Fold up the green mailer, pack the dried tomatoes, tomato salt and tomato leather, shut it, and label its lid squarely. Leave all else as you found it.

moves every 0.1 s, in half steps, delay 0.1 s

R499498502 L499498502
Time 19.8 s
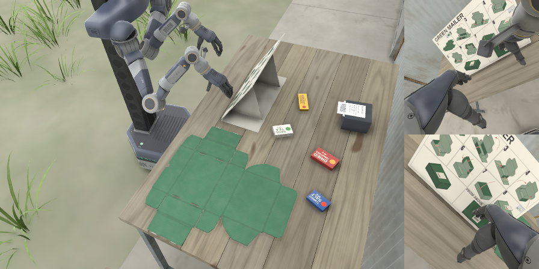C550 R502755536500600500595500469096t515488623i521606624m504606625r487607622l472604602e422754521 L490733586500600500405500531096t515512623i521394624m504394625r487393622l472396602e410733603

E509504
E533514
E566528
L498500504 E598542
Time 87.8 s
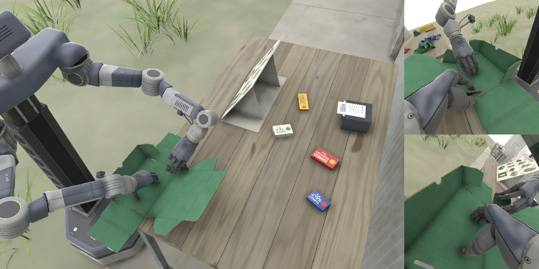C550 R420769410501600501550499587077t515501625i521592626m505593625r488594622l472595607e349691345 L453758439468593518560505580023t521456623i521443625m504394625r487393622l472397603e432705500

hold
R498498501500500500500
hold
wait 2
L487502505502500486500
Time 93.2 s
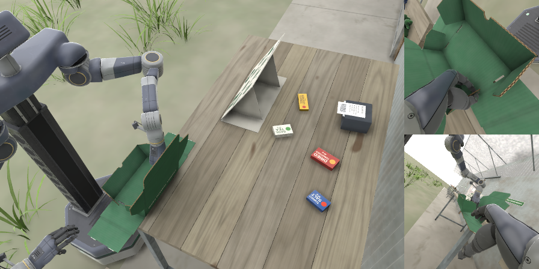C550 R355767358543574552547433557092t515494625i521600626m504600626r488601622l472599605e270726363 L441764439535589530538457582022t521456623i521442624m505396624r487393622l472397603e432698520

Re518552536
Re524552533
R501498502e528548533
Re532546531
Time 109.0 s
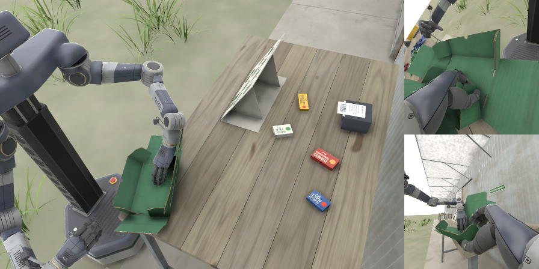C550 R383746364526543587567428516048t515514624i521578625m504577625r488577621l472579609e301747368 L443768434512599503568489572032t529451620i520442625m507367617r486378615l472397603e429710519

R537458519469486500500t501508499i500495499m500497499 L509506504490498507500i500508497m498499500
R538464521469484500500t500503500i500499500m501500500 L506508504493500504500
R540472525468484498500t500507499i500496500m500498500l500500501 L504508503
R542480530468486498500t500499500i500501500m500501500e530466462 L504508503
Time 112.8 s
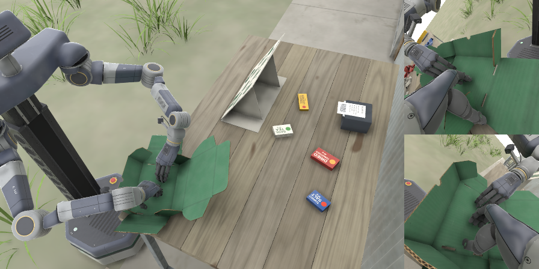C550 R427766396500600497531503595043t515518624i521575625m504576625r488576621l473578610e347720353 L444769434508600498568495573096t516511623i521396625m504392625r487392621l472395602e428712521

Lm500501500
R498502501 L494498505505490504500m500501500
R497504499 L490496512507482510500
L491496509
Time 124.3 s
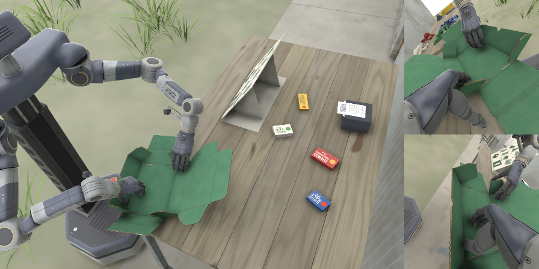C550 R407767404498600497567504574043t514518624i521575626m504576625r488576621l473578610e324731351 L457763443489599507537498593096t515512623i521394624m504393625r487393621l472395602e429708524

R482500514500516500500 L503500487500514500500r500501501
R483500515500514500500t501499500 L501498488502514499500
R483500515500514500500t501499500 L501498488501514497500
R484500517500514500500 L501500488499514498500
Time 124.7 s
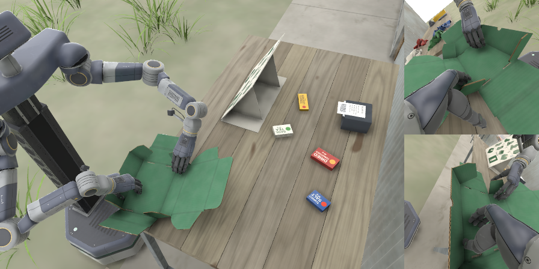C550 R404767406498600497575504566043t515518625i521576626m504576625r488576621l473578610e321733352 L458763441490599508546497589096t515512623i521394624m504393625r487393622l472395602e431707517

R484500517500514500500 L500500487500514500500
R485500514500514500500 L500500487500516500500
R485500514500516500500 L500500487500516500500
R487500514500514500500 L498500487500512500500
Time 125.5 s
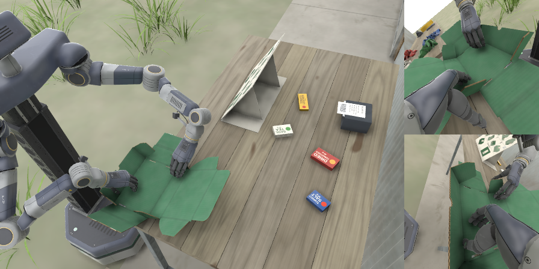C550 R399767411497600498584504554043t515518624i521576626m504576625r488576621l473578610e319737355 L458763437492599509559498581096t515512623i521394624m504393625r488393621l472395602e432706509

R498500501
Rt500499500 Lr500500501
hold
hold
hold
Rt501499500
hold
hold
hold
Rt501498500
hold
hold
hold
hold
hold
hold
Rt500499500
hold
hold
hold
hold
hold
Rt501500500
hold
hold
hold
hold
hold
hold
Rt500500501
hold
hold
hold
hold
hold
Rt501499499
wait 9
Rt500500501
hold
hold
hold
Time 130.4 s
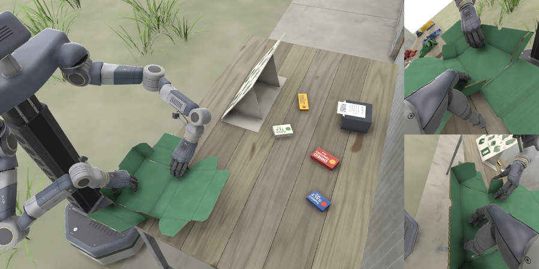C550 R399767411497600498584504554043t515518624i521576626m504576625r488576621l473578610e319737355 L458763437492599509559498581096t515512623i521394624m504393625r488393622l472395602e432706509

hold
hold
hold
hold
Rt500500499
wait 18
R513498495502486499500 L494486505504500507500
R528498488502474499500 L488476508505498515500e504484487
R535496485500470500500 L487474509506494520500
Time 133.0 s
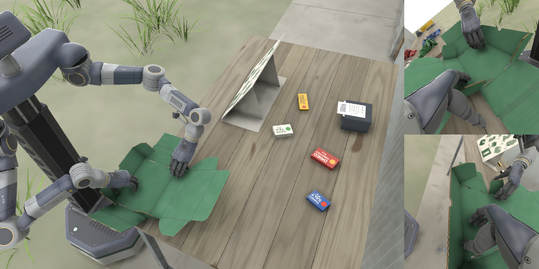C550 R402767410497600498580503560043t515518624i521576626m504576625r488576621l473578610e321735353 L457761437488599511559499581096t515512623i521394624m504393625r488393622l472395602e432705508

R535496485502468499500 L485478510507494523500
R534496487501468497500 L483488511508494525500
R534496487501470497500 L482496509509494522500
R537498485502470499500e546474494 L488498506505496513500
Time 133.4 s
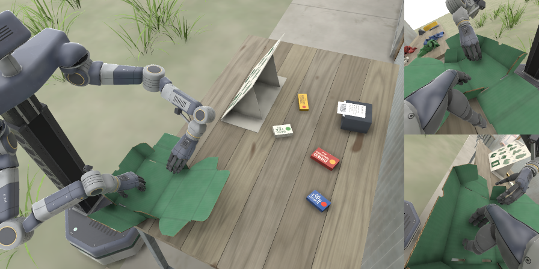C550 R410767407498600498564502577043t515518624i521576626m504576625r488576621l473578610e330729351 L454758439470594515555504583096t515512623i521394624m504393625r488393622l472395602e433705505

R537502485500470500500
R529512490499478498500 L496500502501500502500
R518520495499486498500
R508522498
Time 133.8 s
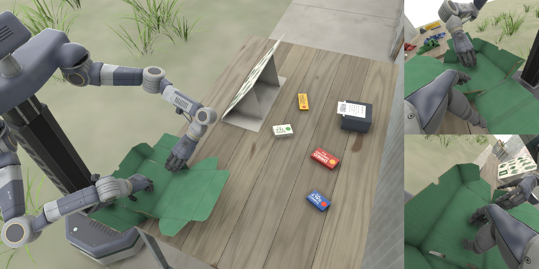C550 R417769404499600498548502588043t515518624i521576626m504576625r488576621l473578610e338726352 L453758440466593516554505584096t515512623i521394624m504393625r488393622l472395602e432705504

R499522498
R496522497
Ri499503501m499501501
Rt500500501m499502501
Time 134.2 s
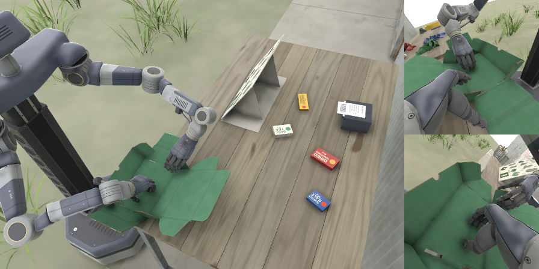C550 R418769405500600500546500589042t515518624i521574625m504575625r488576621l473578610e338727353 L452758440466593516554505584096t515512623i521394624m504393625r488393622l472395602e432705504

hold
Ri500504501
hold
R498522496i500505501
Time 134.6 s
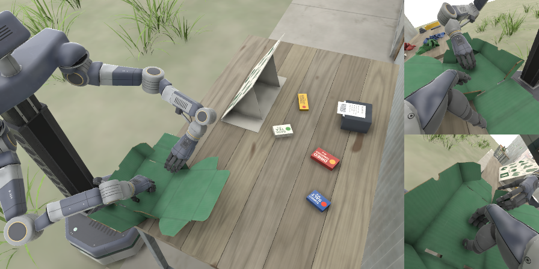C550 R418769405500600499546500589041t515518625i521574625m504575625r488576621l473578610e338727352 L452758440466593516554505584096t515512623i521394624m504393625r488393622l472395602e432705504

Rt501499500m500503501
hold
Ri499506501
hold
Rt500498500
Ri499507501
Rm500503501
Rm500504501
Ri499508501
hold
Rt500497501
Ri498508501
hold
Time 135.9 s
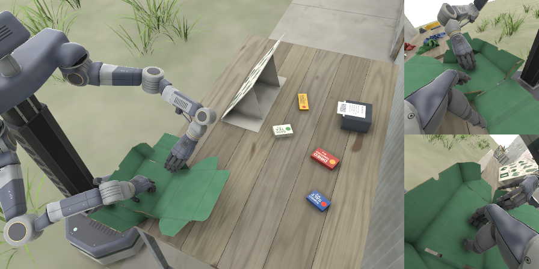C550 R418769404500600500546500589042t515519624i521575625m504576625r488576621l473578610e338727352 L452758440466593516554505584096t515512623i521394624m504393625r488393622l472395602e432705504

Ri498508501
Rt500496500i499507501
hold
hold
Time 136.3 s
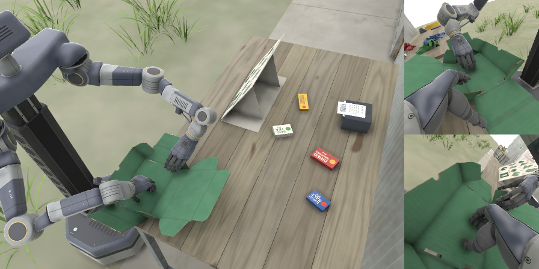C550 R418769405500600500546500589044t515518625i520578625m504577625r488576621l473578610e338727352 L452758440466593516554505584096t515512623i521394624m504393625r488393622l472395602e432705504

Ri500504501m499502501
hold
Ri500503501
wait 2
Ri501503500
Ri501502500m500501500
hold
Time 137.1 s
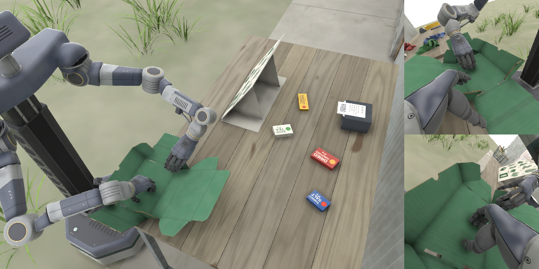C550 R418769405501600500546499589045t516517624i521578625m504577625r488576621l473578610e338727353 L452758440466593516554505584096t515512623i521394624m504393625r488393622l472395602e432705504

hold
Ri500501501
Rt498499501m500500501
Ri500500501
Rt498499500
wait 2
Ri501500500
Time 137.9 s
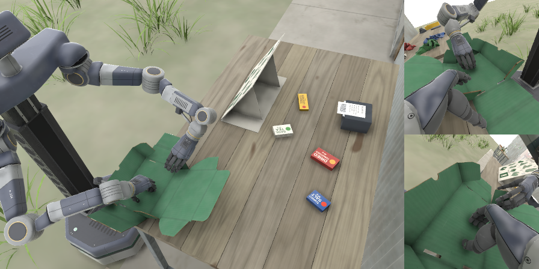C550 R418769405501600500546500589045t515517625i521577626m504576626r488576621l473578610e338727353 L453758440466593516554505584096t515512623i521394624m504393625r488393622l472395602e432705504

Rt498500500
Ri500499500
hold
Rt498501500
hold
Ri500498500
Rm501500500
Rt498502500
hold
Ri500497500
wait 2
Rt498503499i500496500m499500500
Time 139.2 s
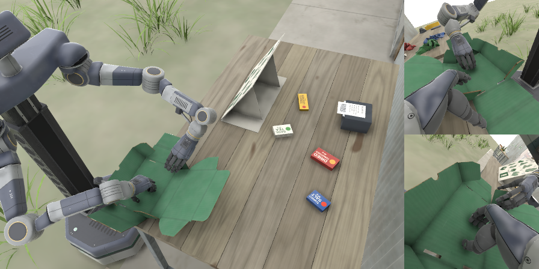C550 R418769405500600500547500589044t515517624i521577625m504576625r488576621l473578610e338727353 L453758440466593516554505584096t515512623i521394624m504393625r488393622l472395602e432705504

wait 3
Rt499502500i500496500
hold
hold
Ri500495501 Lt500498501i500502501
Rt500502501m500500501 Lt502487502i501505501
Lt503476503i501513503
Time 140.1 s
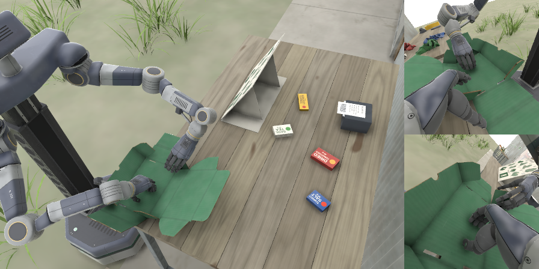C550 R418769405501600500546499589042t514519624i521576626m504576625r488576621l473578610e338727353 L453758440466593516554505584096t516509624i521396625m504393625r488393622l472395602e432705504

Rt501500501i500495500 Lt503468504i503513503
Rt501500500 Lt502478503i503514502
Rm500500499 Li503514501
Rt501499500 Lt501492500i502514501
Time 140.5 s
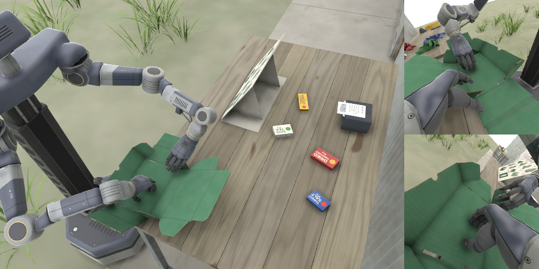C550 R418769405501600500546500589042t514519625i521576626m504576626r488576621l473578610e338727353 L453758440466593516554505584062t519480628i524412628m504393625r488393622l472395602e432705504

Lt501489499i500514500
Ri499496499 Lt502485497i499513499
Rt502499500 Lt502487497i498513498
Lt501491497i498513497
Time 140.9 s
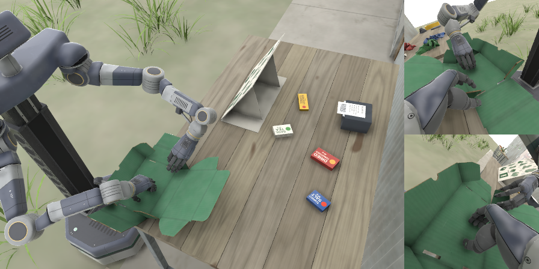C550 R418769405501600500546500589042t514519624i521576625m504576625r488576621l473578610e338727353 L453758440466593516554505584040t521466626i524430627m504393625r488393622l472395602e432705504

Lt501494498i498513497
Ri500495500 Li498512496
Rt503498500 Li498512495
Lt500496498i499512495
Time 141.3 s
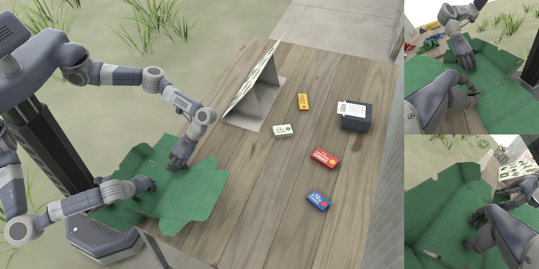C550 R418769405500600500546500589043t514519624i521576625m504576625r488576621l473578610e338727353 L453758440466593516554505584026t522460624i522444624m504393625r488393622l472395602e432705504

Rt503498500 L499500498t498497498i499512494
L498500496t497497498i499512494
Lt497494497i498511494
Rt503499501 Lt497489496
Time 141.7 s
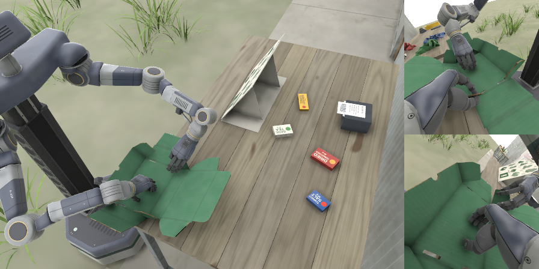C550 R419769405501600500546500589043t515518624i521576625m504576625r488576621l473578610e338727353 L453758440466593516554505584027t519464624i522451621m504393625r488393622l472395602e432705504

Lt497483494
hold
Lt500479492
Lt501473487
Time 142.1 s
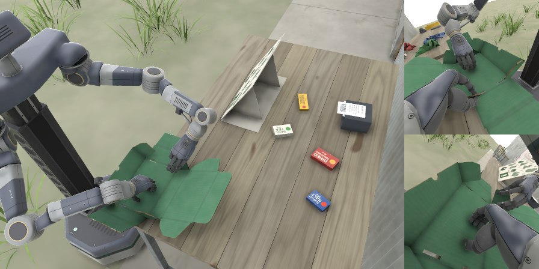C550 R419769405501600500546500589043t515518624i521576625m504576625r488576621l473578610e338727353 L452758440466593516554505584025t518462624i522450621m504393625r488393622l472395602e432705504

Lt501474488
Li498511494
Lt501477489i498513494
hold
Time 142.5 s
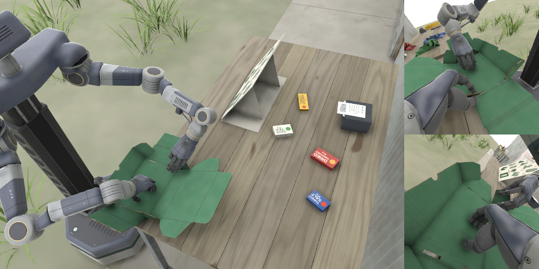C550 R419769405500600500546500589043t515518624i521576625m504576625r488576621l473578610e338727353 L453758440466593516554505584023t518459623i521447622m504393625r488393622l472395602e432705504

Rt503498500 Li499514493
hold
hold
Ri499495501
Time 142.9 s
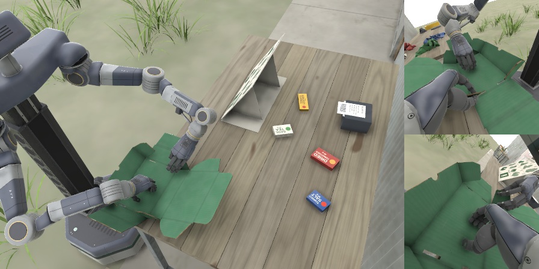C550 R419769405501600500546500589044t515517624i521576625m504576625r488576621l473578610e338727353 L452758440466593516554505584024t517459623i520447622m504393625r488393622l472395602e432705504

Rt503499501
hold
Ri500496500
Rt501500500 L493502499502500490500
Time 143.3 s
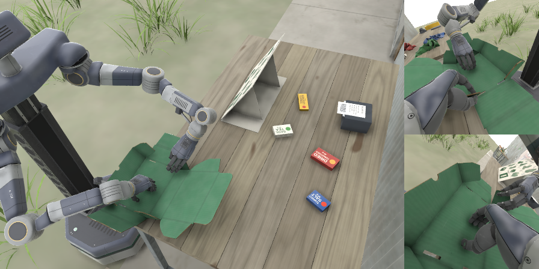C550 R418769405501600501546499589044t517517625i520575626m504576625r488576621l473578610e338727353 L452758440466593516554505584023t517459623i519447622m504393625r488393622l472395602e432705504

Rt499500500 L479502499503498479500
L470504502504498469500e495494565
L467508501503498467500e493490562
Ri500496499 L469510500503496467500
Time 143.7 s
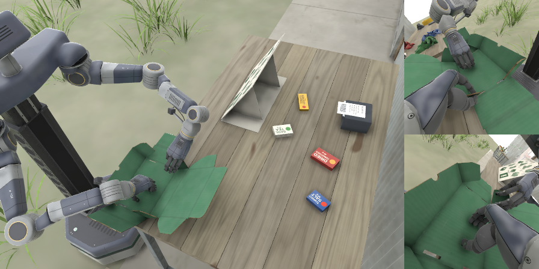C550 R418769405501600500546499589044t517517625i521575626m504576625r488576621l473578610e338727353 L448759440485597518553492585023t517459623i519447622m504393625r488393622l472395602e432704516

Rt498501499 L470512499503496467500
L472514498503494467500
R495522494496500502500t497501500i501496500 L472516498503494467500
L474518498504494469500
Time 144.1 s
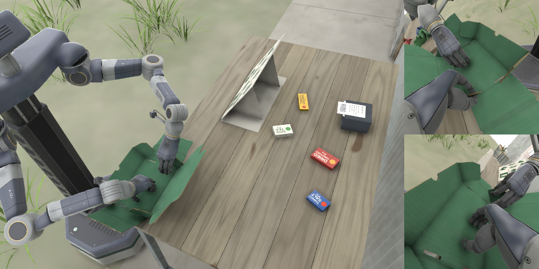C550 R418769405500600500546500589044t517517624i521576625m504576625r488576621l473578610e338727353 L443761440510597521545477586024t517459623i519447622m504393625r488393622l472395602e430702524

L478520496508494471500e504480503
Rt496501500 L481520494513494473500e511472481
L486518494519496475500e515468463
Rt495502500i500495500 L491512496518498482500
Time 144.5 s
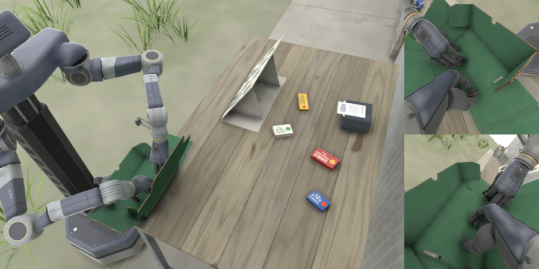C550 R418769405500600500547500588044t517517624i521576625m504576625r488576621l473578610e338727353 L440764440527592528535463586023t517459623i519447622m504394625r488393622l472395602e432696521

L496512502i501509496
Rt495501500 Lm499496500
Rt494501500 Li500510495m499494500
Ri501494500 Li500512495
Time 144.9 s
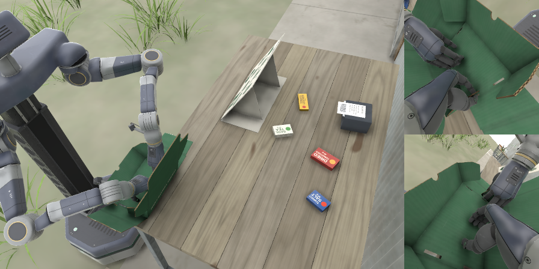C550 R418769405500600500547500588044t517518625i521576625m504576625r488576621l473578610e338727353 L439764439532590531533459585022t517458623i519445622m505396624r488393622l472395602e433695520

R495518494t494497500i501498500m500504501r500504500l500504500 Lt502479490
R489482497t494487499i501508500m500512500r500512500l500512499 L501514506505498502500i501510496
R485440501t495475498i501519500m500520500r500518500l500517497e504470482 L502518508501498502500
R484404508t502474498i500526499m500524500r500521500l500518494e511456477 L502522508499500503500
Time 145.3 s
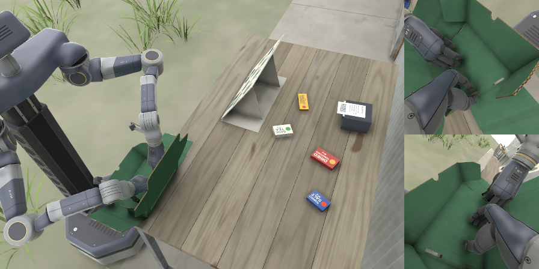C550 R417766404500600499546501589057t511510624i521580626m504584625r488584622l472587609e338724351 L439765439531590530533461586022t517458623i519445622m505398624r488393622l472395602e432696521

R482396509t504483499i499517500r500514500l500513494e511454478 L503524510497500504500
R479402499502500499500t505493500r500509500e503460480 L503526510498498505500
R472412485504502500500i500503500r500505500e487468480 L505528509500498504500
R456434462510504497500r500503500e453492479 L505528509500500504500
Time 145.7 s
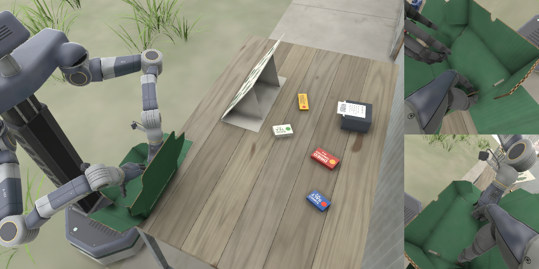C550 R412742404501600500547500588096t515489623i521603625m504604625r488604622l473601604e338716346 L439766439528593522534469589020t518458623i519445622m503400624r488393622l472395602e430699525

R441456441514504493500l499502499e421514482 L505530509500500504500
R435468430516504492500e404528488
R436472427516504492500e407528498 L505526506
R435478425518504491500e410530508
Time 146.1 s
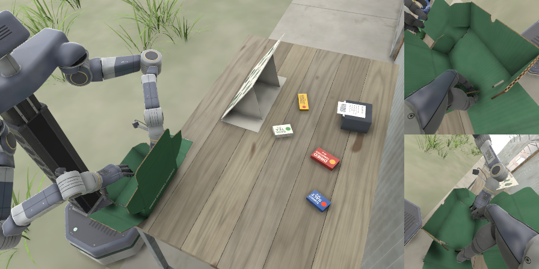C550 R398733390508599511549487586096t515489623i521602625m504604625r488605622l472603603e319720343 L438767439526595518535474590019t518457623i519445622m503401623r488393622l472395602e429701528

R435482425518506491500e413532515
R438498422520506490500e420540527
R440516418522506486500e426546540
R445534418526508485500e436550551
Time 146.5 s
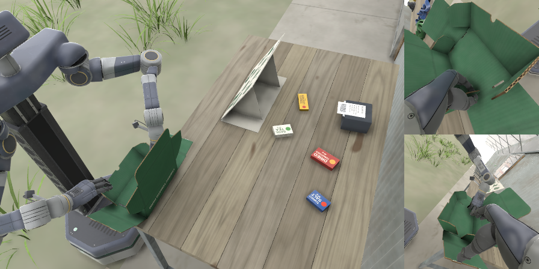C550 R386731376516596524551471581096t515489623i521602625m504604625r488605622l472603603e300729350 L438767439526595518535474590019t518457623i519445622m503402623r488393622l472395602e429701528

R448546419528508484500e450548552
R448550421527508482500e465540545
R452552423527508482500e478530536
R465562439528508481500e492528533
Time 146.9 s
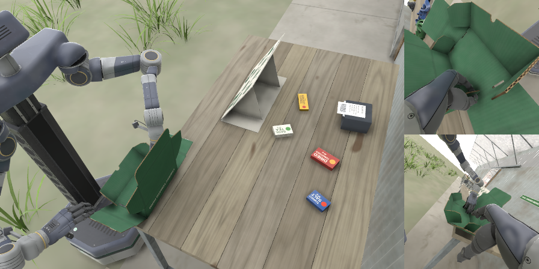C550 R374740359532585541550448569096t515489623i521602625m504604625r488605622l472603603e292738360 L438767439527595518535474590019t518457623i519445622m503402623r488393622l472395602e429702528

R478574462528506481500e503530532
R493584486526506480500e511534535
R506588504524508481500e517534538
R519582524523508484500e520532539
